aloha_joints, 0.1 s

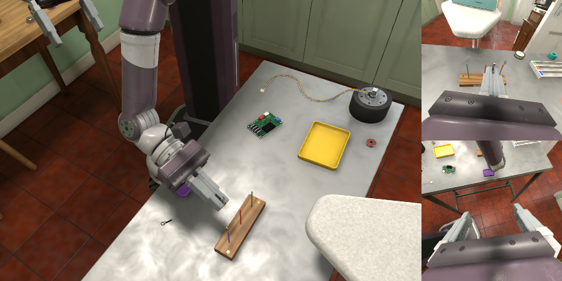R joints -5 5 41 123 112 36 0, 374 -38 252, 33 57 -75, 94 -29 18, 94. L joints -3 73 36 46 84 -65 153, 567 363 85, 31 88 -35, 94 -34 -1, 3. Torso joints 790. Camera 860 522 673, -56 -30 -77, -39 92 -8
[-0.053, 1.276, 0.625, 0.809, 1.463, -1.131, 2.670, 0.03, -0.096, 0.080, 0.713, 2.142, 1.957, 0.622, 0.008, 1.00, 0.790]

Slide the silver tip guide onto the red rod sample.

[-0.045, 1.279, 0.611, 0.829, 1.449, -1.128, 2.677, 0.06, -0.096, 0.080, 0.712, 2.142, 1.955, 0.622, 0.009, 1.00, 0.790]
